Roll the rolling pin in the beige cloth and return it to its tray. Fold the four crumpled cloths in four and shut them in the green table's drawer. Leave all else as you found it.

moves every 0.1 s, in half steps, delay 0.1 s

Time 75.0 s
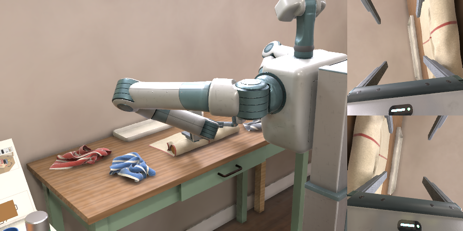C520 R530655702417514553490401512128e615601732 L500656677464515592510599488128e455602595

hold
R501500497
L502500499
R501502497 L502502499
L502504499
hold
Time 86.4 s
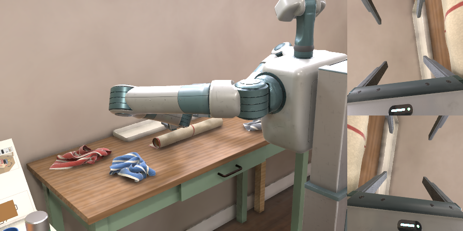C520 R508653730417515553490401512128e626603734 L478654705465515592510599487128e451604587

R521516474 L521516474
R510516486 L513516487
R504512494 L506514494
R501508497 L504508499
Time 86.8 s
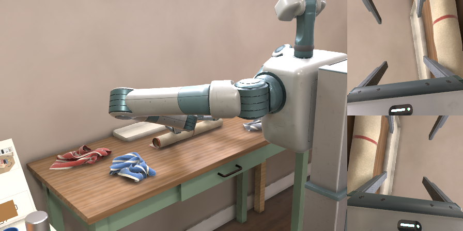C520 R512656725417515553490401512128e627606734 L482656700464515592510599488128e451607586

hold
hold
L501500497
hold
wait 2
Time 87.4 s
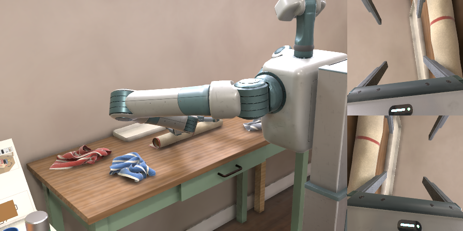C520 R512657724417514553490401512128e627607734 L482657700465515592510599488128e452608586

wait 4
R501500497 L502502499
R500502500 L499504503
R497504505 L496508506
R491502511 L491508511
R485502518 L487506517
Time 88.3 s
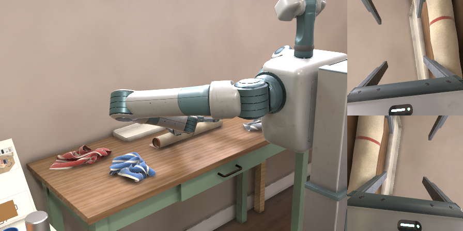C520 R512657725417514553490401511127e627607734 L482658700465515592510599488127e452608586

R482502523 L482506523
R481504525 L481504525
R479504526 L479504526
R479504526 L479504526
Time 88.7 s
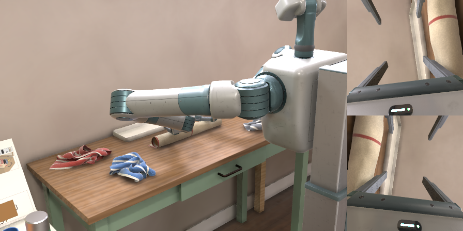C520 R509658728417515553490401512127e626607734 L479658704465515592510599487127e452608586

R479502526 L478504524
R479502526 L479504526
R479502526 L478502524
R481502525 L479502526
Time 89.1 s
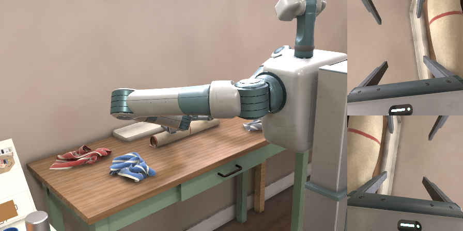C520 R506658732417515553490401512127e625607734 L476658708465516592510599487127e452608588

R481502525 L479502526
R481502525 L479502526
R479502526 L479502526
R481502525 L478502524
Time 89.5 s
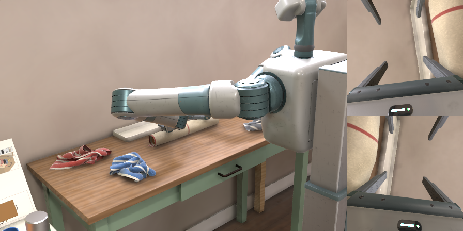C520 R502658737417515553490401512127e625607734 L472658712465516592510599487128e453608589

R481502525 L480502523
R481502525 L480502523
R482502523 L482502523
R485500520 L483502520
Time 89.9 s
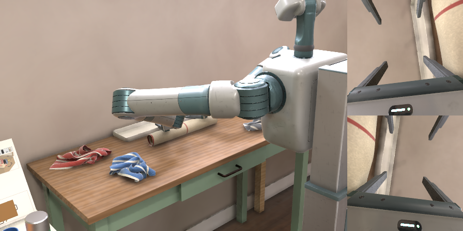C520 R499659741417515553490401512127e623607733 L469659716465516592510599487128e453608590

R489500512 L490500514
hold
hold
hold
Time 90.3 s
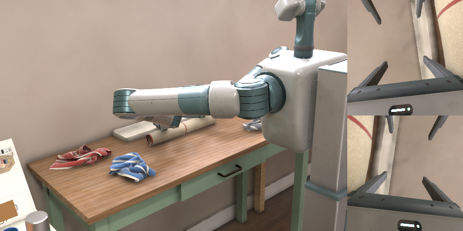C520 R496659744417515554490401512127e622607733 L466659719465516592510599487128e454609591

hold
R501492497 L501492497
R501486497 L501486497
R503476497500500500500 L503476495499500498500
R506472494497502497492 L506472492497500497491
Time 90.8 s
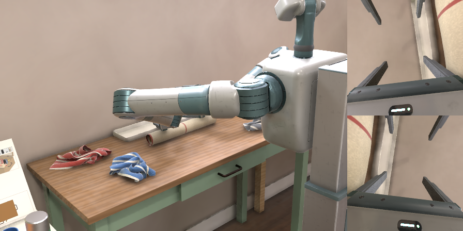C520 R496659744417515553490401512128e622607733 L466659719465515592510599487128e454608591

R513474487487504487500 L510474484485496492500
R521482480480508477489e490426503 L515480474472494486492e499424511
R531488471473510469500e489442499 L522486463464490480500e502404512
R539494464469510464492 L527492455459490478492e506396513
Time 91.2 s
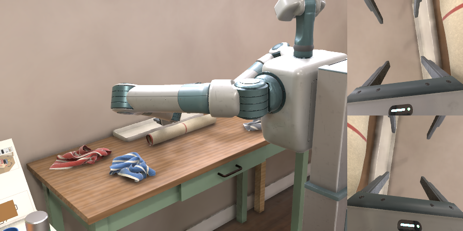C520 R498655742419522554485403517112e623601734 L467655718464522591514597481112e453602591

R546498460469510462500e487400492 L529498448457490478500
R548502461469510462494e481386487 L529502446457490478494
R548508461469510462500e477388482 L526508445457490478500
R551514462469510462493 L525514441456490476493
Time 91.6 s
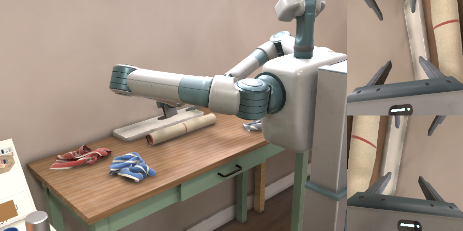C520 R504654737428546553468412534098e622586733 L471655710463546581527588462098e454586592

R553520464469510462500 L522520440455490477500
R556522465469512462494 L522522438455490477494
R554528465469512462500 L522526440457490478500
R550530467467512463494 L521530443457488478494
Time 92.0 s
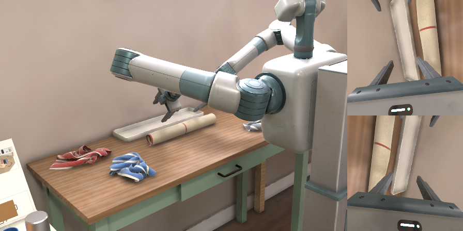C520 R512658731443568546453427550085e620573730 L475658701467568565540573444085e457573593

R544532469467510464500 L519532448457488478500
R541534470467510464497e467472483 L519534456456488476497e529466537
R534538474469510464500 L519540462456490476500
R528544476469510464500 L519544468457490478500
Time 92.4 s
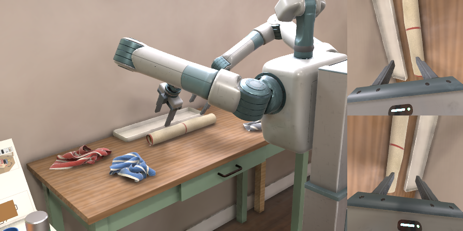C520 R520663727461585536444448564076e617567728 L478663693473585545551552432076e460566596

R521542480473510469500 L517542475464492480500
R513536483479508475500 L513536483472492484500
R509522489486504483500 L509522489482496489500
R506510492493502492497 L506510492490498495497
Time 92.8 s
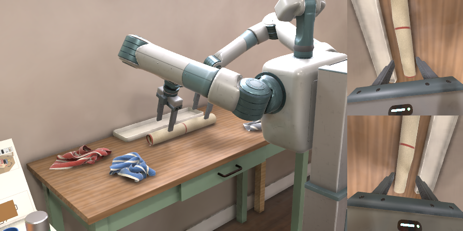C520 R523670724480595523440469574076e611567726 L480670689482595525560531426076e463566602

R503502497497500497497
hold
hold
hold
